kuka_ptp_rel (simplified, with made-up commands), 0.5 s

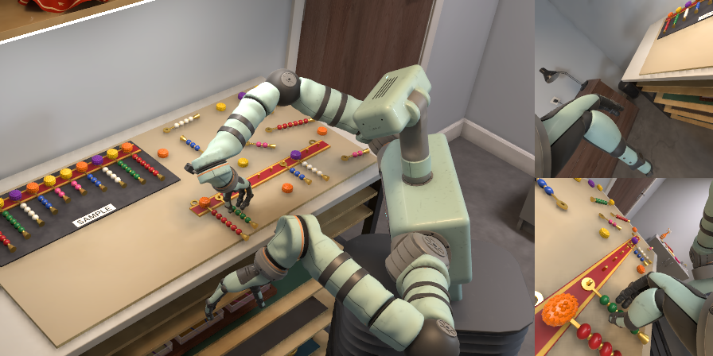R joints 125 36 -105 81 -101 133 -32, 496 -100 30, -1 0 -100, -71 -70 1, 18, tips 13 23 105, 18 53 106, 3 54 105. L joints 137 111 -95 123 115 -98 87, 476 374 181, 0 0 -100, -96 -29 0, 81, tips 13 10 103, 18 -89 104, 3 -90 105. Torso joints 133. Base. Camera 485 1325 1227, -3 -79 -61, -100 -3 9

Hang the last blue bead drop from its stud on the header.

R: PTP_REL {A1 0.38, A2 6.99, A3 0.04, A4 -6.97, A5 4.99, A6 6.14, A7 8.54}
R: GRIP(33.5)
R: SET_thumb({thumb_x 0.0, thumb_y -3.3, thumb_z -0.5})
R: SET_index({index_x 0.0, index_y 4.2, index_z -0.5})
R: SET_middle({middle_x 0.0, middle_y 4.9, middle_z 0.0})
L: PTP_REL {A1 -0.02, A2 -0.09, A3 -0.01, A4 -0.06, A5 -0.02, A6 0.02, A7 0.01}
